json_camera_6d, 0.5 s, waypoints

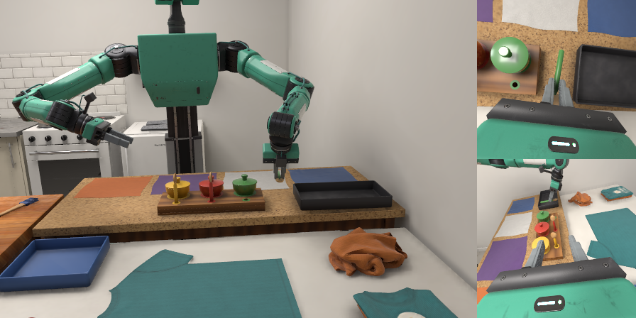R -345 -53 1281, 92 38 14, 5 24 -97, 50. L 135 53 1365, 3 74 68, 100 0 -4, 10. Base. Camera 503, -3 -97 -25
{"right": {"position": [-0.345, -0.053, 1.281], "rotation": [0.398, -0.896, -0.198, 0.055, 0.238, -0.970], "gripper": 0.050}, "left": {"position": [0.135, 0.053, 1.365], "rotation": [0.031, -0.676, 0.737, 0.999, 0.002, -0.040], "gripper": 0.010}, "base": [0.000, 0.000, 0.000]}

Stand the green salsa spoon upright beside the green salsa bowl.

{"right": {"position": [-0.345, -0.053, 1.281], "rotation": [0.399, -0.895, -0.198, 0.055, 0.239, -0.970], "gripper": 0.050}, "left": {"position": [0.123, 0.020, 1.351], "rotation": [0.304, -0.493, 0.815, 0.949, 0.230, -0.214], "gripper": 0.000}, "base": [0.000, 0.000, 0.000]}
